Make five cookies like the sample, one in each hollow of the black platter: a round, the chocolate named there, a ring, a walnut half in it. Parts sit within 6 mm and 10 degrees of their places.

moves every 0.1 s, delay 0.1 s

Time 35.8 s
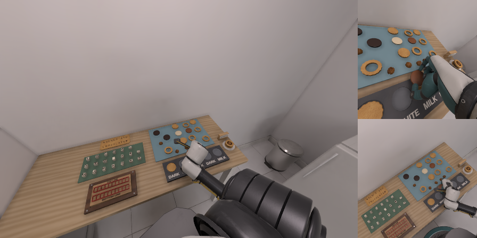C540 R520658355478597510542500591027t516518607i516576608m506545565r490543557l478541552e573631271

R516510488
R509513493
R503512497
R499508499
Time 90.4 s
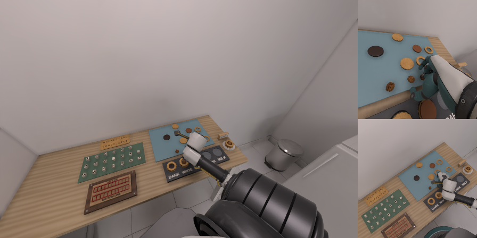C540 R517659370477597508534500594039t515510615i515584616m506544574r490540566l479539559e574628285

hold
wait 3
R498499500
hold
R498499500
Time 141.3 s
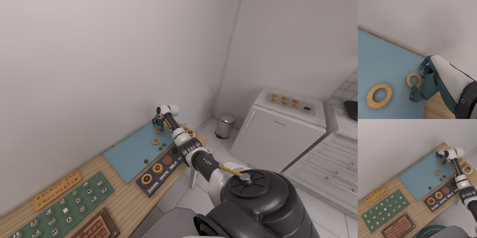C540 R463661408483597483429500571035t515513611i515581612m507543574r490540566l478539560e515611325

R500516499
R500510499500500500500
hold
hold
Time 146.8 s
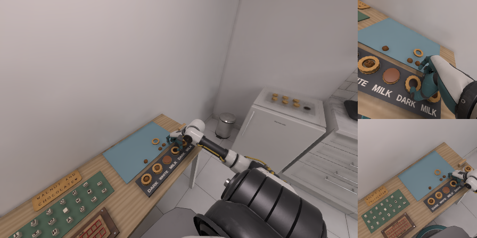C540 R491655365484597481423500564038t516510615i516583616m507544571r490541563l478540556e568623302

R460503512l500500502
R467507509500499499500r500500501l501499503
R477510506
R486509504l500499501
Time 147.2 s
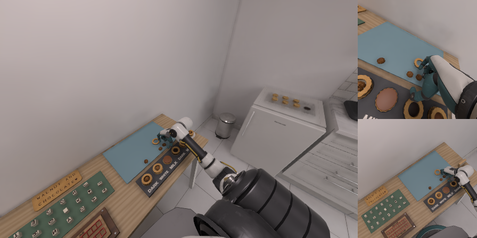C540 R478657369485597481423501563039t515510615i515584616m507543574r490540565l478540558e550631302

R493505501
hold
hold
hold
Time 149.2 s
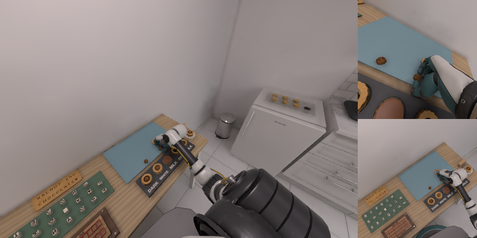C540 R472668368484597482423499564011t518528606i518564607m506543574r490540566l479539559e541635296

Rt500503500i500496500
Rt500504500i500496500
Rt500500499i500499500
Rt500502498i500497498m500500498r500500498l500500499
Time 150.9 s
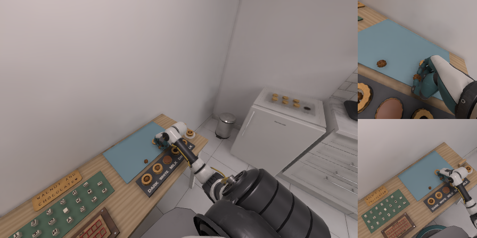C540 R473662368485597481423500564008t518530607i518561608m506544565r490541558l478541553e542634298

R523479504
R532480506
R542486509500501500500
R547493510
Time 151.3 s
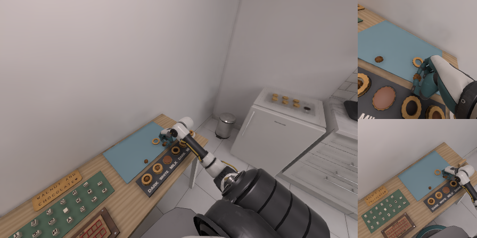C540 R485655371485597482423500564008t518530607i518561608m506544565r490542557l478541552e559627304

R547498510
R542499508
R536501507
R530504506500501501500
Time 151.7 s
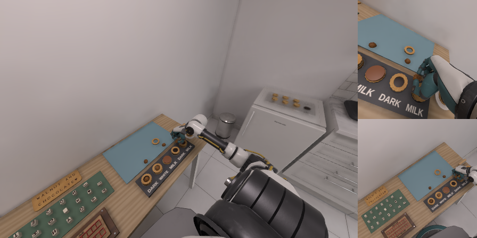C540 R502656375485597482424500565008t518530607i518561608m506544565r490542557l478541552e581610308

R520509504
R512513502
R504512501
R501509500
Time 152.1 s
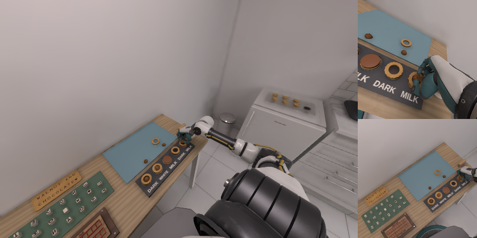C540 R508660377484597482424500565008t518530607i518561608m506544565r490542557l478541552e585606308

hold
hold
R499499499
hold
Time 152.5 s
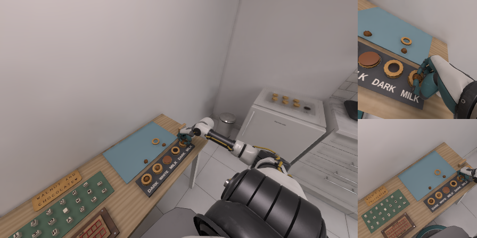C540 R509662377484597482424500565008t518530607i518561608m506544565r490542557l478541552e584607307

hold
Rt500502499i500498499
R499498500t500499500i500499500
Rt500498500i500502500
Rt500495501i500505500
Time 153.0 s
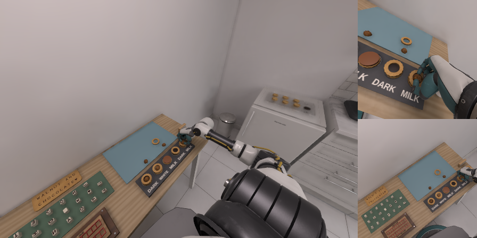C540 R508662377484597482424500565008t518530607i518561608m506544565r490542557l478541552e584607307

Rt499494501i499508500m500499502r500500502l500500502
Rt499496500m500499505l500499504
Rt499498499m500499507r500498506
Rm500500506l501498505
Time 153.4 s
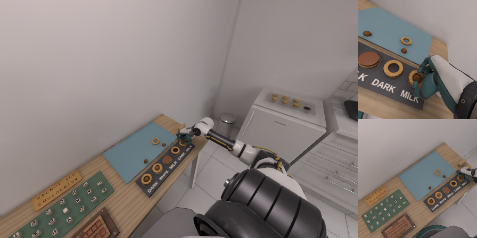C540 R508662377484597482424500565016t517524608i517568608m506544567r490542559l478541554e584607307

R499497499t500500499m500500504r499500503
R499495499m500500503r500500502
R499489499r500500502l500500501
R500481499l500500501
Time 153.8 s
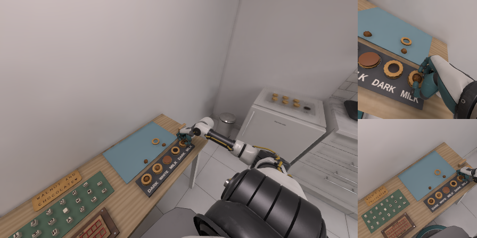C540 R508661377484597482424500565017t517524606i517569608m506543574r490541564l479539559e585606308

R492479500500501499500r500500502
R480484502500503499500
R466491504500505500500
R456496506500506500500
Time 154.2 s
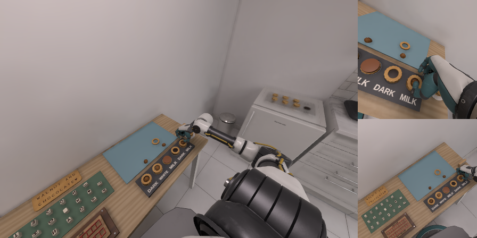C540 R503654378484597482426500567017t517524606i517569608m506543574r490541566l479539559e579611309

R449498507500507500500
R446499507500507500500
R447499506500507500500
R448499506500507499500
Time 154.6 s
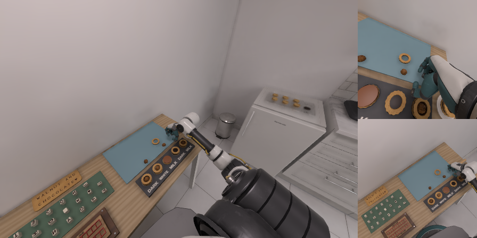C540 R484654381482597483433500574017t517524606i517569608m506543574r490541566l479539560e549628307

R454502505500507499500
R463507504501506500500
R474512503501505500500
R483512502501503500500
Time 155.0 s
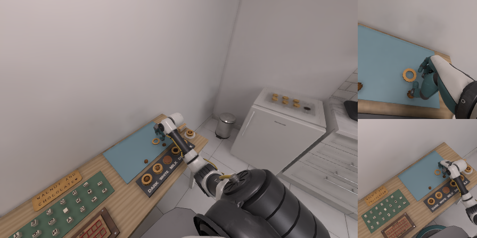C540 R467656383481597485440501580017t517524606i517569608m506543574r490541566l479539560e528631304

R490508500501502500500
R496504499
hold
R500499498500500500500
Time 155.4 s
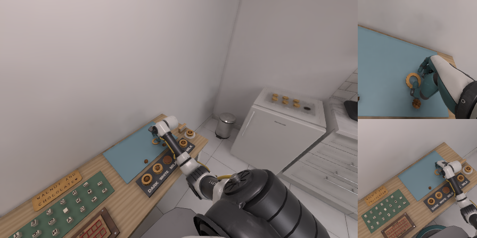C540 R463660384481597486442500581017t517524606i517569608m506543574r490541566l479539560e525631303

R500498498
R500499499t499495500i499506500
R501506498t498488507i498514508
R501514497t498488507
R500515497500501500500i499509506
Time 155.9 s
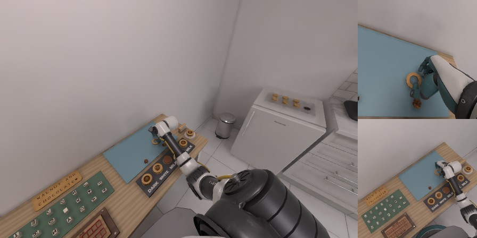C540 R463662383481597486442500581029t516517610i515579613m506543574r490541566l479539560e525632302

R500509498t499496503
R499504499t499498502
Rt500499501
hold
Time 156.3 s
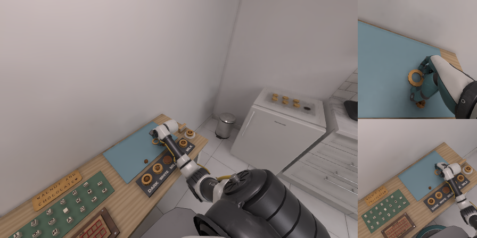C540 R463666383480597486442500582038t514510615i515584616m506543574r490541566l479539560e525632302

hold
R500503499t502505493i501495493
R500508499500499501500
R500507498t501505494i501496493
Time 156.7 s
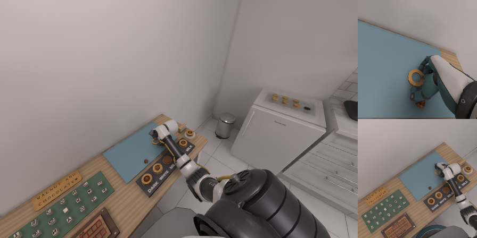C540 R463667383480597486442500581032t516514609i516580611m506543574r490541566l479539560e525632302

R500503499t499500500i499500500
R500501499t499501502i500497501m500500499r500500499l500500499
R500499499t499501503m500500497r500500497l501500497
R500499498t499503501i500496499
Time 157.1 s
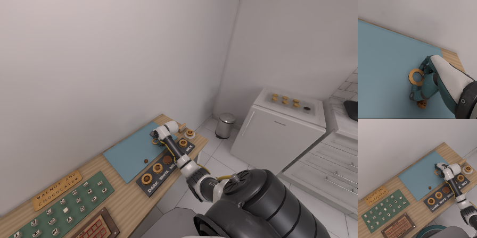C540 R463668384480597486442500581031t516515608i516579610m506543574r490541566l479539559e525632302

R500497499t500503499i501496498m500500497r500500497
R500492499m500500497r500500497l500500498
R500486499
R500487499m500500497r500500497l500500498
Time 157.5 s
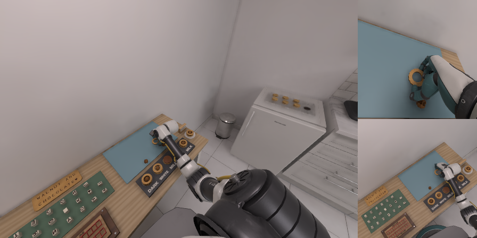C540 R463666383480597485442500581031t516515609i516578609m506543570r490540562l479539556e525632301

hold
hold
Ri500497500m500501498r499501499l500501499
hold
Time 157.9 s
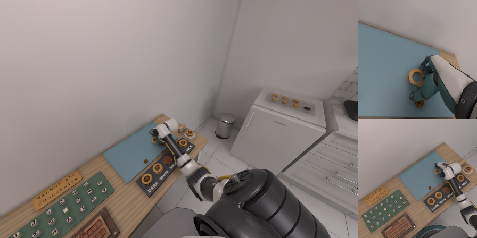C540 R463664383480597485442500581031t516515608i516578609m506543567r491540560l479539554e525632302

R501494497
R504486493
R507479487501499500500
R512473480500498500500
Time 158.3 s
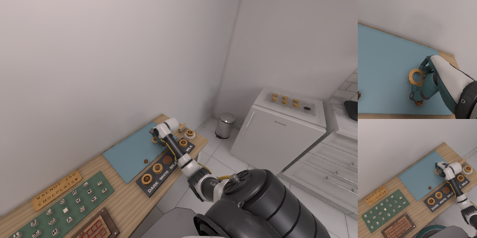C540 R464660381480597486441500581031t516515608i516578609m506544566r490541559l478540554e528632301

R517477471500498500500
R523485463500497500500
R526495457
R527498456499497500500
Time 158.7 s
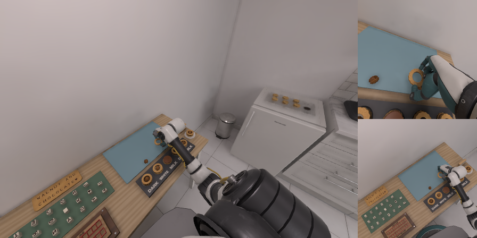C540 R472654370480597486439499579031t516515608i516578609m506544566r490541559l478540554e537635297

R525500459499497500500
R522500463
R518505469500498499500
R514511476
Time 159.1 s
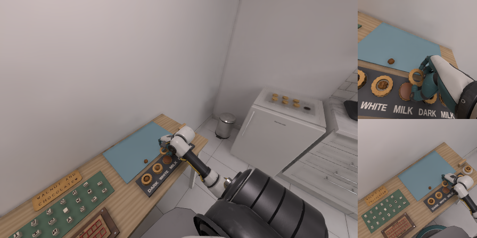C540 R482654354481597485437499578031t516515608i516578609m506544566r490541559l478540554e555635287

R509515484500498500500
R504516491
R501515497
R500512499
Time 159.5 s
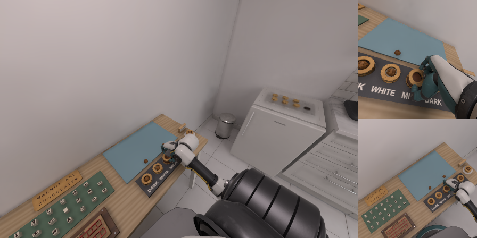C540 R485660348481597485435499576031t516515608i516578609m506544566r490541559l478540554e562635281

R499506499
hold
hold
R499499500
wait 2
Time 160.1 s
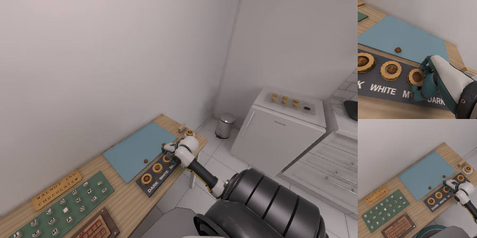C540 R486663348481597485435499576031t516515608i516578609m506544566r490541559l478540554e562635279

hold
R498499500
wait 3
Rt500502500i500499500
Rt501500500i500499500
Rt500498502i500502504
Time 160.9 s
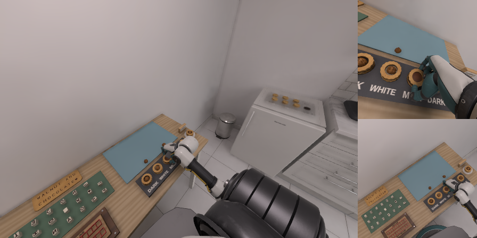C540 R485663348481597485435499576031t516515608i516579609m506544566r490541559l478540554e561636279

Rt500496507i500504507
Rt499496506
Rm500500502r500500501l500500501
Rm500499505r500499504l500500503
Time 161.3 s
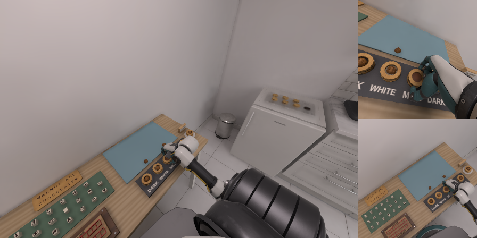C540 R485663348481597485435499576038t516511615i516583616m506544566r490541559l478540554e561636279

Ri499501500m500500506r500499504
R499497500m500500505r500499504l500500503
R499494500m500500504
R499488500r500500502l500500502
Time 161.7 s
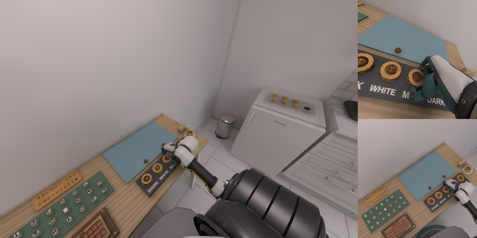C540 R485662349481597485435499576038t516510615i515584616m506544573r490540564l478540557e562635279

R499480499r500500502
R498478505500501499500l501500501
R496482516500502499500
R493489528499504500500l501499501
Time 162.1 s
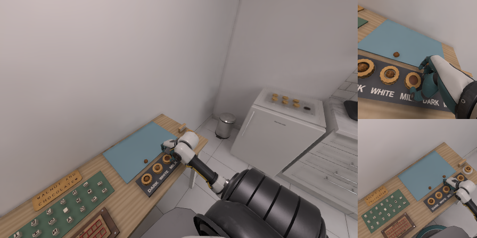C540 R485656350482597485436500577038t516510615i515584616m506544574r490540566l478540559e562634283

R492494537499506500500
R491497542500507500500
R491500542501507500500
R492504536501506500500
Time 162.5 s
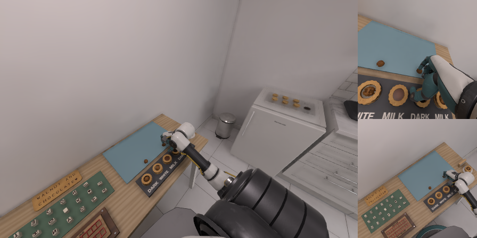C540 R482654367480597486444500583038t515510615i515584616m506544574r490540566l479539559e553633295

R494509529500505500500
R496511520500504500500
R497511513501503499500
R498507507501502499500
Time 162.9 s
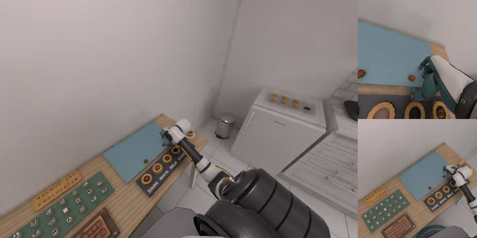C540 R480658377479597487448501585038t515510615i515584616m506544574r490540566l479539559e547633298

R499503502
hold
hold
hold
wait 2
